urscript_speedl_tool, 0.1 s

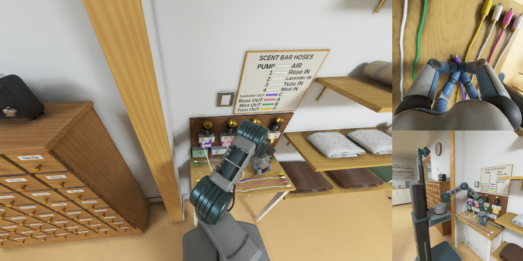R 422 785 491, 24 97 -6, -40 4 -91, 12, tips 0 -15 157, 15 0 157, 0 16 155, -4 0 156. Base. Camera 808, 0 66 75, 100 0 0

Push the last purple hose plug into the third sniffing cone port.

speedl(in_tool([0.008, 0.007, -0.064, 0.24, 0.27, 0.00]), a=5)
rq_move(255)
set_thumb([0.000, 0.009, 0.001])
set_index([-0.012, 0.000, -0.010])
set_middle([0.000, 0.000, 0.000])
set_ring([0.013, 0.000, -0.011])
set_base([0.000, 0.000, 0.00])
